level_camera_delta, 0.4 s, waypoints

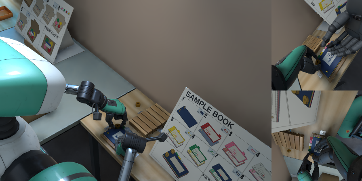R 2 936 776, -22 26 94, 7 97 -25, 17, tips 15 31 125, 21 63 125, 4 63 125, -12 63 121, -28 65 110. L -38 963 838, 3 100 0, -96 3 -29, 8, tips 14 -32 124, 15 -66 126, 6 -44 67, -10 -40 58, -22 -40 53. Base. Camera 1000, 3 68 74, 100 -4 0

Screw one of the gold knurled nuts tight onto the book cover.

R501502500500500500502t500500500i500500500m500504500r500499500l500500500 L503499503501395500498t501497500i500502500m500500508r500500508l501501507 B500500500
